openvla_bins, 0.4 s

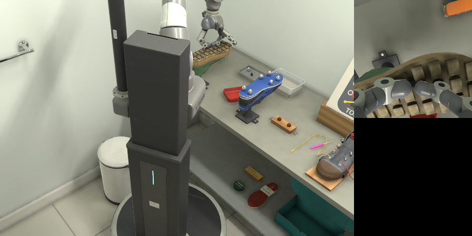R 175 -376 1994, 0 77 64, 94 -22 27, 4, tips 0 -14 157, 30 123 158, 0 13 160, -30 124 158. Base. Camera 1176, 1 -77 -64

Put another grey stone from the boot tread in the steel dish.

129 122 122 128 128 128 0 128 130 127 128 124 131 128 127 128 128 124 131 128 128 128
